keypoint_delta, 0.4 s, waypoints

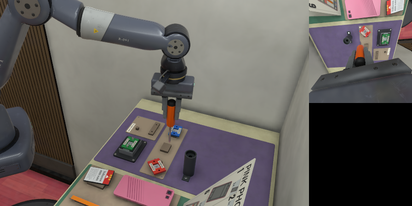R 55 502 660, 0 100 -1, -98 0 18, 23. Base. Camera 714, 1 57 82, 100 -1 0

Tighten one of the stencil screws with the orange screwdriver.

R395522546491500512508499485 B500500500
